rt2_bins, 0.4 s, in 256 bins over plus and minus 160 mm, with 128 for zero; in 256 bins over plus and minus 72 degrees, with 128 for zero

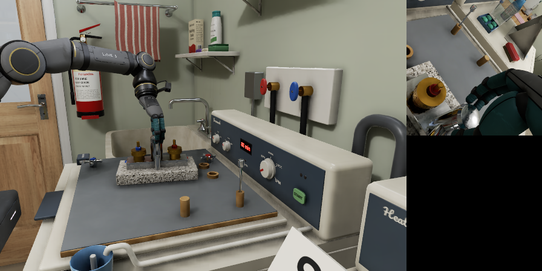R 537 164 130, 0 7 -100, 7 -100 -7, 36, tips 13 15 105, 20 64 105, 5 63 106. Base. Camera 414 -615 335, 31 92 -25, 95 -32 0

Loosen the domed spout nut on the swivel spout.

0 128 128 129 128 128 131 180 127 133 128 128 123 128 128 122 128 128 128 128
